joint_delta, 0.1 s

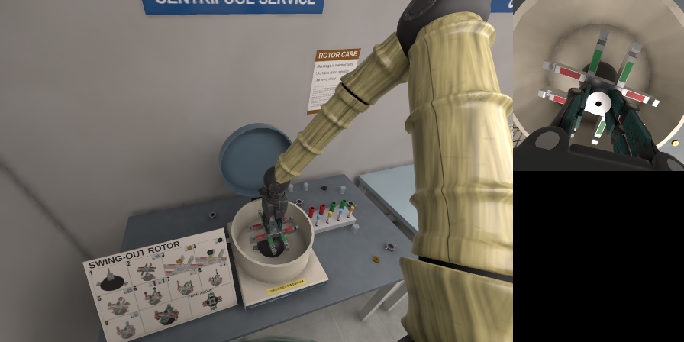R joints 133 25 15 123 -71 -29 -122, 598 -234 193, 0 1 -100, 3 -100 -1, 35. Torso joints 773. Base. Camera 133 -26 854, 75 -23 -62, -29 -96 0

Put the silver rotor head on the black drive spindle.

R503500501502501499500489 B500500500
